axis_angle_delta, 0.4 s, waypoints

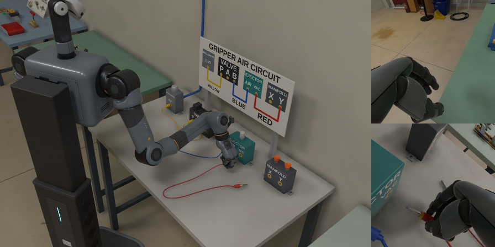R 337 -559 903, 15 21 -97, -48 -84 -26, 7, tips 17 37 123, 25 62 125, 6 59 124, -14 43 56. L 471 355 1039, 41 2 -91, 36 -92 14, 26, tips 17 -26 123, 25 -68 125, 6 -69 124, -13 -40 67. Base. Camera -956 -920 2059, 75 33 -58, 41 -91 1

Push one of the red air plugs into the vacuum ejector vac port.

right position: 3.5 -1.6 0.2; rotation: -0.12 -0.25 -0.96 2.9; gripper: 0.1; thumb: 0.2 1.5 -0.5; index: -0.1 -0.8 -0.3; middle: 0.0 -0.7 -0.3; ring: 0.0 0.0 0.0
left position: 0.0 -0.1 0.0; rotation: -0.73 -0.46 -0.51 0.2; gripper: 2.6; thumb: 0.0 0.0 0.0; index: 0.0 -0.1 0.0; middle: 0.0 0.0 0.0; ring: 0.0 0.0 0.0
base: 0.0 0.0 0.0
